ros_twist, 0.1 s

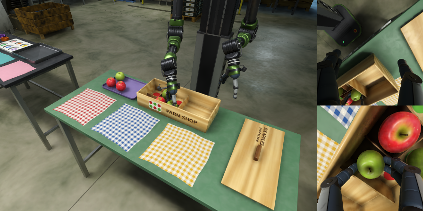R 528 -1 61, 7 7 -99, -70 -70 -10, 55, tips 0 -35 145, 12 37 147, -12 38 147. L 339 264 158, 0 0 -100, 69 72 0, 126, tips 0 75 145, 12 -74 147, -12 -74 147. Base. Camera 1309 396 772, -65 -41 -64, -53 85 0

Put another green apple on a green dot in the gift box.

right_twist: {linear: {x: 0.000, y: 0.000, z: 0.000}, angular: {x: 0.00, y: 0.00, z: 0.00}}
right_gripper: {position: 0.040}
right_thumb: {thumb_x: 0.000, thumb_y: -0.026, thumb_z: 0.010}
right_index: {index_x: 0.000, index_y: 0.030, index_z: 0.002}
right_middle: {middle_x: 0.000, middle_y: 0.031, middle_z: 0.009}
left_twist: {linear: {x: 0.000, y: 0.000, z: 0.000}, angular: {x: 0.00, y: 0.00, z: 0.00}}
left_gripper: {position: 0.126}
left_thumb: {thumb_x: 0.000, thumb_y: 0.000, thumb_z: 0.000}
left_index: {index_x: 0.000, index_y: 0.000, index_z: 0.000}
left_middle: {middle_x: 0.000, middle_y: 0.000, middle_z: 0.000}
cmd_vel: {linear: {x: 0.000, y: 0.000}, angular: {z: 0.00}}
